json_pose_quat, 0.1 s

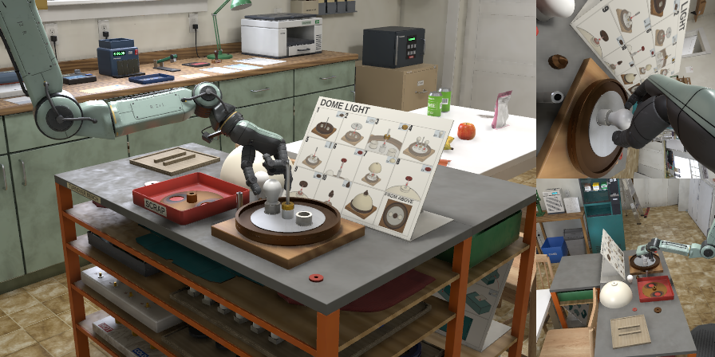R 633 -104 112, 0 -61 -79, 100 1 -1, 37, tips 19 18 149, 20 95 150, 8 52 89, -13 48 79. Base. Camera 148 -1456 606, 32 90 -31, 94 -33 -1
{"arm": {"position": [0.633, -0.104, 0.112], "rotation": [0.228, 0.666, 0.672, -0.232], "gripper": 0.037, "thumb": [0.019, 0.018, 0.149], "index": [0.020, 0.095, 0.150], "middle": [0.008, 0.052, 0.089], "ring": [-0.013, 0.048, 0.079]}, "base": [0.000, 0.000, 0.000]}

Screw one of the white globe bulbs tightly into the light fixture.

{"arm": {"position": [0.631, -0.104, 0.112], "rotation": [0.251, 0.588, 0.741, -0.203], "thumb": [0.019, 0.017, 0.149], "middle": [0.008, 0.052, 0.090]}}
